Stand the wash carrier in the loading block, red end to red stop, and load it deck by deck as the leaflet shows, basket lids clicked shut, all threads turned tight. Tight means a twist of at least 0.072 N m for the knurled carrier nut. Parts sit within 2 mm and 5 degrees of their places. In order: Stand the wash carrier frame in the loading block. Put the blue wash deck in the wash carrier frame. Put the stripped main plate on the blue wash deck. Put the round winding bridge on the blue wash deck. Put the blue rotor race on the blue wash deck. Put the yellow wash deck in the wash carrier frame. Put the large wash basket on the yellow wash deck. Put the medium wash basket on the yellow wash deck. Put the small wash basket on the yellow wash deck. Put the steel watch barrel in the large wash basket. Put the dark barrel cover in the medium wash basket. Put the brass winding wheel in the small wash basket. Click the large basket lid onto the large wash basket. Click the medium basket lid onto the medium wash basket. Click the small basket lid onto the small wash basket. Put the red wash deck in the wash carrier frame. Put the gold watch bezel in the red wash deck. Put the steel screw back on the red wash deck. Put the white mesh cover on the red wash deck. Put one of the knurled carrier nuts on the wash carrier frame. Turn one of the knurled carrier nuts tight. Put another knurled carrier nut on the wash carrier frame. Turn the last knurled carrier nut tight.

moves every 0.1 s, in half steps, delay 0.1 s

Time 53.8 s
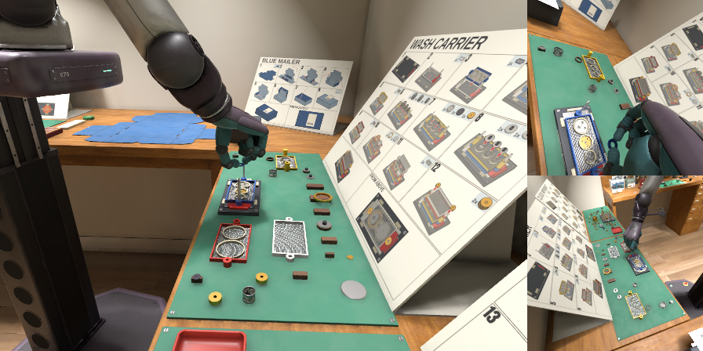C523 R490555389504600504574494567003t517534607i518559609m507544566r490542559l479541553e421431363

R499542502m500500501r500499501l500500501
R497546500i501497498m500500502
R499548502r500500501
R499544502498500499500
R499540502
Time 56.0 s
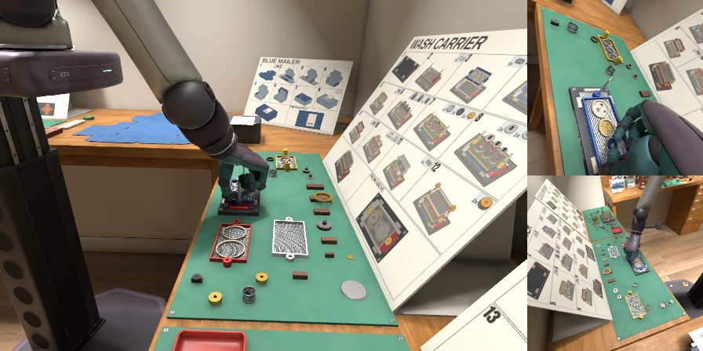C523 R489572389500600500572500569003t517533607i519559608m507544567r490542560l478541554e428444360

Ri500503500
Rt500499500
R499498502i499502500
R499486502
R499474502
R499466502i500501500m500500502r500500502l500500502
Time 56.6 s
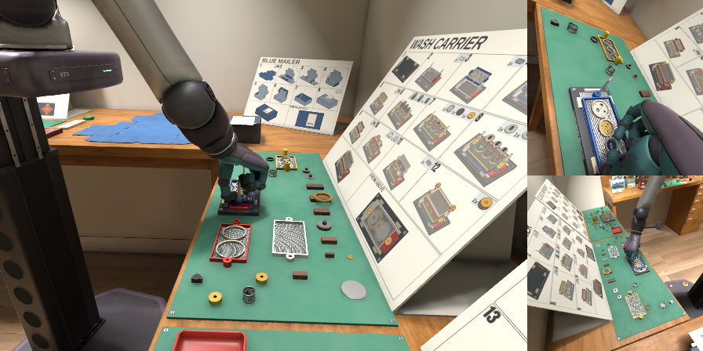C523 R489571388500600500572500569007t517531606i518562608m507544567r490542560l478541554e428443360

R497462500m500500504l501498503
R497462500m500500505l501499504e498464524
R497462500m500500504r500500502l501499503e498464524
R499462502m500500503r500500502e498466524
R499462502r500500502e494468521
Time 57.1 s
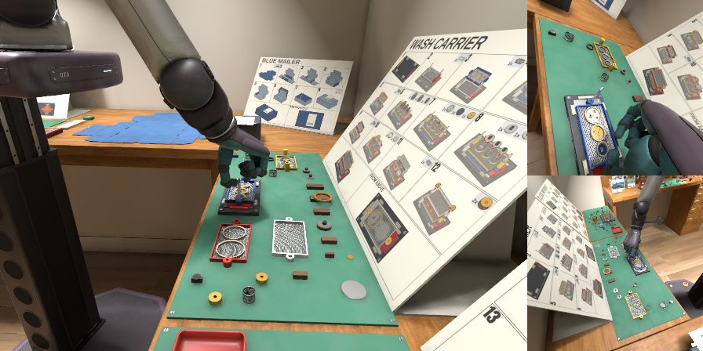C523 R489564388500600500572500569007t517531606i518563608m507544572r490542562l479539558e427436364

R499462502r500500502l500500501e494470521
R498464499e493472518
R497474500r500499501e494480513
R497486500r500499501e499490507
Re500498503
